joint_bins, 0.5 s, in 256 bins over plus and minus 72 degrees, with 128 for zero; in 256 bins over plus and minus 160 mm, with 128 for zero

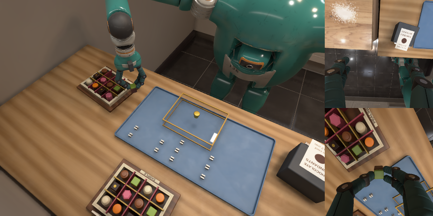R joints 90 97 -58 118 100 -86 -100, 444 -343 87, 1 1 -100, -81 58 0, 17, tips 0 -17 145, 12 17 147, -12 17 147. L joints 115 119 -54 110 -61 115 -62, 341 440 295, 0 0 -100, 0 -100 0, 126, tips 0 75 145, 12 -74 147, -12 -74 147. Torso joints 366. Base. Camera 816 25 614, -51 -32 -80, -52 85 -1

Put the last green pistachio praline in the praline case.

122 142 127 125 133 134 147 5 128 128 128 128 128 128 128 128 128 128 128 128 128 128 128 128 255 128 128 128 128 128 128 128 128 128 128 128 128 128
